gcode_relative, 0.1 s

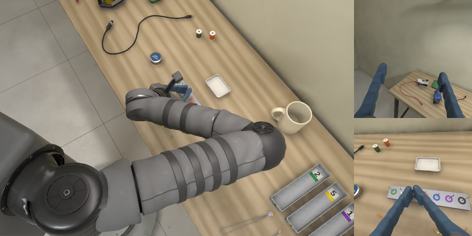R 494 -212 848, 72 -17 -68, -23 -97 1, 1. L 395 533 1270, 100 4 -7, 3 -100 -5, 124. Camera 82 -417 1685, 34 20 -92, 48 -88 -1

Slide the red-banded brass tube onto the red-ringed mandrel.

T1 G91 G1 X-0.1 Y0.0 Z-3.0 A0.0 B0.0 C0.0 S0.0
